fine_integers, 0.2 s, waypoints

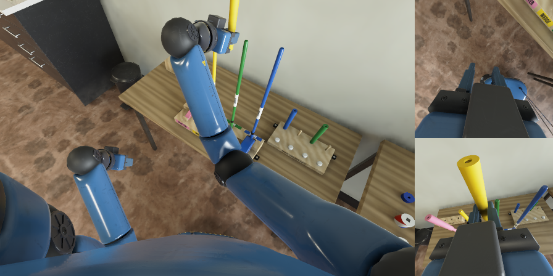R 654 5 527, 78 -46 -42, -51 -86 0, 19. L 378 350 188, 41 0 -91, 0 -100 0, 40. Base. Camera 98 8 872, 52 6 -85, 11 -99 0
65416,499,52748,23476,-6409,14904,1916,37811,34965,18840,-30706,-26,-6568,4009,0,0,0

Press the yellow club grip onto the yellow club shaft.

69971,3940,53808,23519,-6337,15014,78,37812,34956,18844,-30712,-23,-6569,4009,0,-6,0
